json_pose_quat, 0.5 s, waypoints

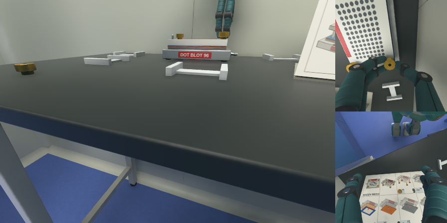R 329 -171 257, 0 0 -100, 0 100 0, 126, tips 0 -75 146, 12 74 147, -12 74 147. L 670 263 74, 0 0 -100, 98 18 0, 15, tips 0 16 145, 12 -18 146, -12 -16 146. Base. Head 40 25. Camera 155 59 51, 69 58 -42, 64 -77 0
{"right": {"position": [0.329, -0.171, 0.257], "rotation": [0.000, 0.000, 1.000, 0.000], "gripper": 0.126, "thumb": [0.000, -0.075, 0.146], "index": [0.012, 0.074, 0.147], "middle": [-0.012, 0.074, 0.147]}, "left": {"position": [0.670, 0.263, 0.074], "rotation": [0.001, 0.639, 0.769, -0.001], "gripper": 0.015, "thumb": [0.000, 0.016, 0.145], "index": [0.012, -0.018, 0.146], "middle": [-0.012, -0.016, 0.146]}, "base": [0.000, 0.000, 0.000], "head": [0.698, 0.437]}

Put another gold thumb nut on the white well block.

{"right": {"position": [0.330, -0.171, 0.257]}, "left": {"position": [0.669, 0.262, 0.074], "rotation": [-0.001, 0.923, 0.385, -0.002], "gripper": 0.001, "thumb": [0.000, 0.013, 0.144], "index": [0.012, -0.015, 0.145], "middle": [-0.012, -0.014, 0.145]}, "head": [0.687, 0.431]}
